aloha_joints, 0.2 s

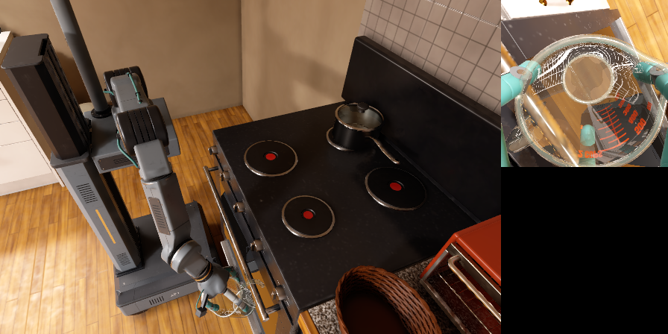R joints 86 72 80 60 30 89, 205 -628 749, 42 -25 -87, -35 84 -41, 97, tips 0 -55 147, 50 32 146, -45 31 147. Torso joints 577. Camera 113 -1005 1656, 26 67 -69, 93 -36 0
[1.500, 1.258, 1.390, 1.040, 0.521, 1.556, 0.68, 0.000, -0.055, 0.147, 0.050, 0.032, 0.146, -0.045, 0.031, 0.147, 0.577]

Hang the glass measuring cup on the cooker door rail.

[1.487, 1.306, 1.356, 1.095, 0.518, 1.520, 0.57, 0.001, -0.048, 0.147, 0.022, 0.021, 0.143, -0.018, 0.021, 0.142, 0.577]
